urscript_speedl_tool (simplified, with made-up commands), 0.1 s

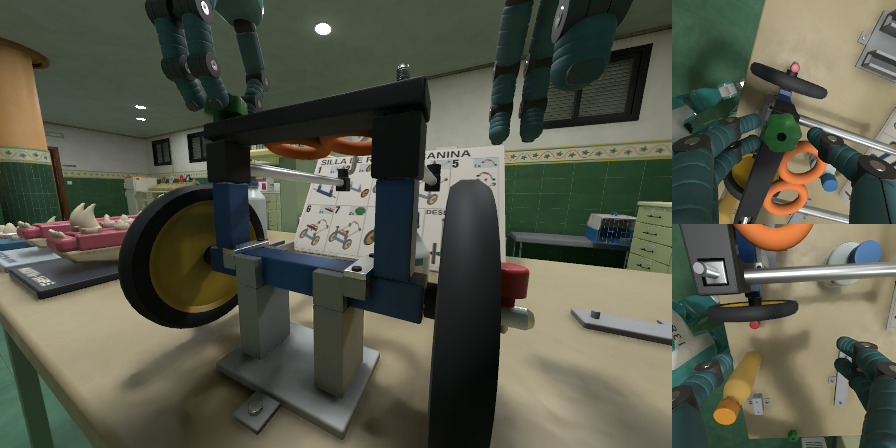R 134 -59 160, -1 100 0, 46 0 89, 102, tips 0 -60 145, 12 59 147, -12 59 147. L -103 -83 233, -2 100 -1, 19 1 98, 46, tips 0 32 145, 12 -31 147, -12 -31 147. Base. Head -8 9. Camera 1074, 0 15 99, 100 0 0

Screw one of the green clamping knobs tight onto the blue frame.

right: speedl(in_tool([0.000, 0.000, 0.000, 0.00, 0.00, 0.00]), a=5)
right: rq_move(48)
right: set_thumb([0.000, 0.000, 0.000])
right: set_index([0.000, 0.000, 0.000])
right: set_middle([0.000, 0.000, 0.000])
left: speedl(in_tool([0.005, 0.004, 0.000, 0.03, -0.05, -2.23]), a=5)
left: rq_move(161)
left: set_thumb([0.000, 0.000, 0.000])
left: set_index([0.000, 0.000, 0.000])
left: set_middle([0.000, 0.000, 0.000])
set_base([0.000, 0.000, 0.00])
set_head([0.00, 0.00])
